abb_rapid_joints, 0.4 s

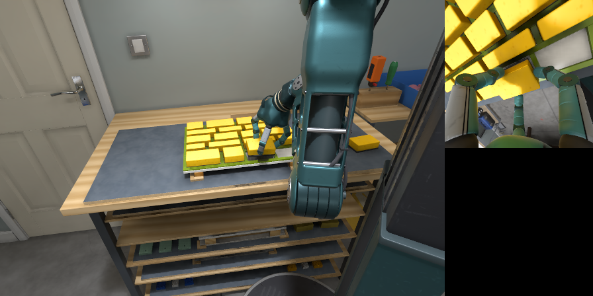R joints 70 -21 144 39 -84 144, 248 -175 977, 24 -3 -97, -89 39 -23, 60, tips 0 -38 152, 33 19 153, -34 20 153. Torso joints 769. Base. Camera 12 450 1404, 45 -70 -55, -86 -50 -5
MoveAbsJ [70.4,-20.7,143.8,38.6,-84.3,144.2], vmax, fine, tool0;
g_MoveTo 60.0;
Set_thumb [0.0,-37.7,152.4];
Set_index [32.9,19.0,152.8];
Set_middle [-33.9,19.6,152.8];
Set_torso [768.8];
Set_base [0.0,0.0,0.0];

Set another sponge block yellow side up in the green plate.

MoveAbsJ [70.0,-21.9,141.7,38.8,-81.3,141.7], vmax, fine, tool0;
g_MoveTo 45.2;
Set_thumb [0.0,-32.0,151.8];
Set_index [25.4,15.3,150.8];
Set_middle [-26.2,14.8,150.7];
